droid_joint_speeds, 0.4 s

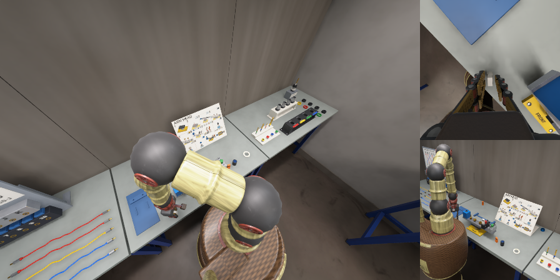R joints -39 7 51 112 0 10 -14, 311 224 895, 0 0 -100, 80 -60 0, 25. Torso joints 337. Base. Camera 38 153 1822, 52 -35 -78, -55 -84 0

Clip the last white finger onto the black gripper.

[0.00, 0.00, 0.00, 0.00, 0.00, 0.00, 0.00, 1.00, 0.000, 0.000, 0.000, 0.000]
